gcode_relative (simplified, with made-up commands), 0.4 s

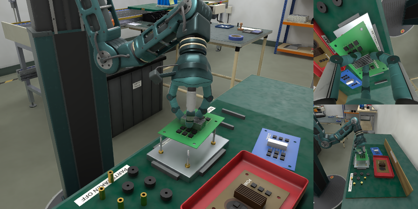R 419 128 109, 0 1 -100, -79 62 0, 27, tips 0 -22 152, 18 11 152, -19 11 153. Base. Camera 842 -242 428, -75 49 -46, 54 84 0

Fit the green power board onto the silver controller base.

G91 G1 X2.2 Y-5.8 Z-0.9 A0.4 B0.1 C-4.5 S12.3
M100 (middle) 0.0 -1.0 0.8
